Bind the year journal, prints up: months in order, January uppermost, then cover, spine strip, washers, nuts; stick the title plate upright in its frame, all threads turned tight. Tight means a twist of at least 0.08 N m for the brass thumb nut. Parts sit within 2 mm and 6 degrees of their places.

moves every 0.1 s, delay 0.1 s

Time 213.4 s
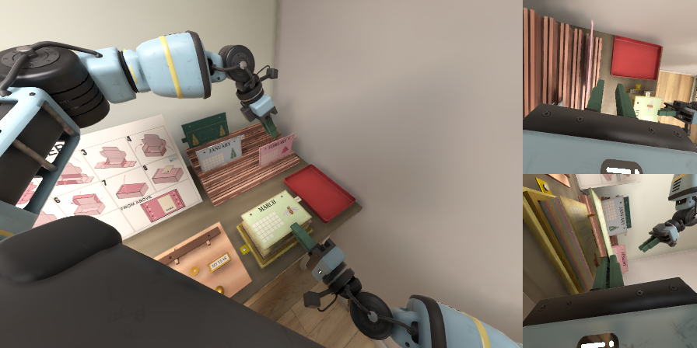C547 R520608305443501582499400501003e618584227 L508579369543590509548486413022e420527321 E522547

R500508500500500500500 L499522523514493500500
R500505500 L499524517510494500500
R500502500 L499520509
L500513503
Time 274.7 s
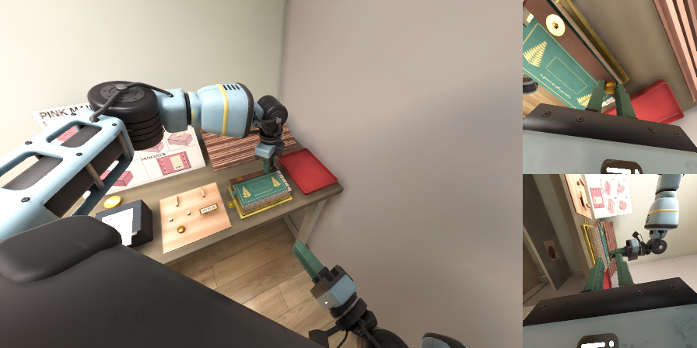C547 R520605291443500582500400500022e620588214 L505611361500600500553500585021e440540324 E522547

L500500500500553501500
L500499500500554500500
L501499500500554500500e498499499
L501499500500554500500
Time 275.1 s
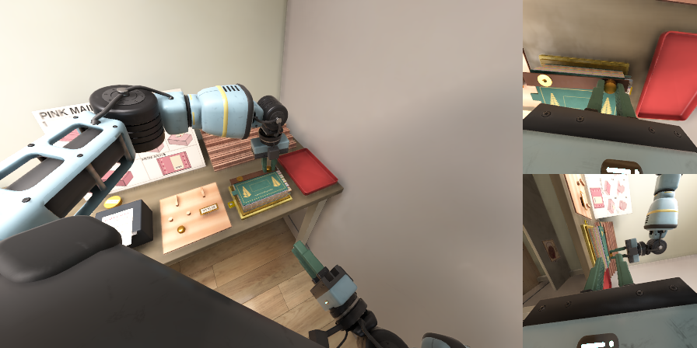C547 R520605291443500582500400500022e620588214 L505611361500600500598500520021e440541324 E522547

L501499500500554500500
L501499501500554499500
L501499500500554499500
L502499500500554500500
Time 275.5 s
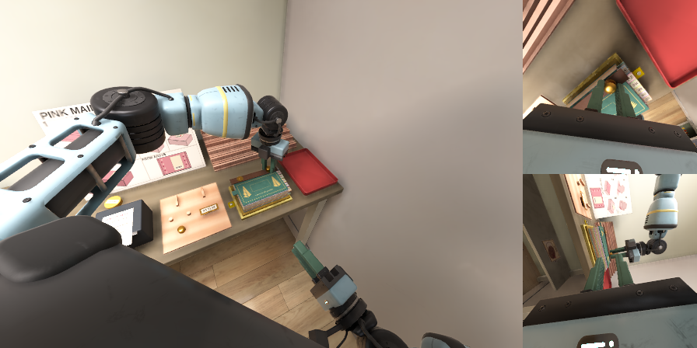C547 R520605291443500582500400500022e620588214 L505611361500600500582500443021e440542324 E522547

L502499500500554500500
L502499500500554499500e499498500
L502499500500554499500
L502499500500554500500
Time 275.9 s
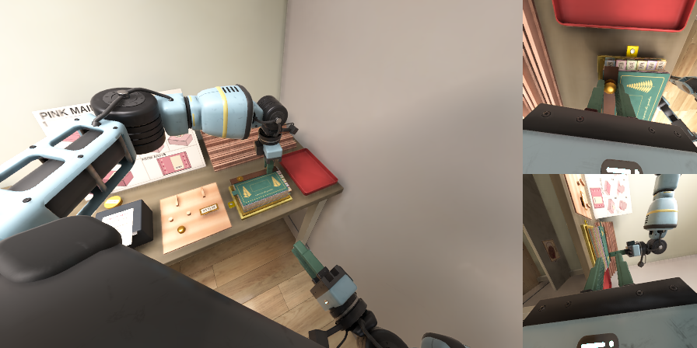C547 R520605291443501582500400500022e620588214 L505611361500600500516500401021e439542324 E522547

L502500500500554500500
L502500499500554499500
L502500499500554499500
L502500499500554500500
